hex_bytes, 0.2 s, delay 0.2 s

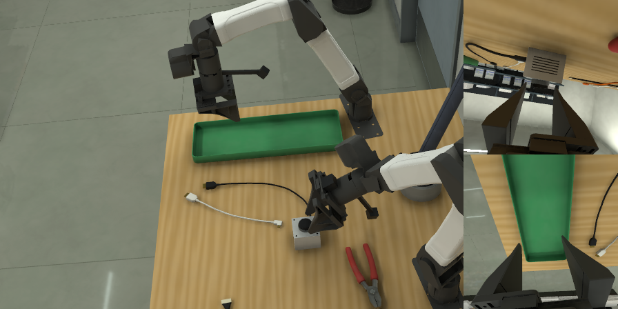R -142 1177 1396, 2 100 0, 11 0 -99, 75. L 26 1229 1034, -87 50 -3, 4 1 -100, 51. Camera 1293, -9 69 72, 99 13 0

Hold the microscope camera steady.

8007FF8008008008000007F67F88108067F57F750F
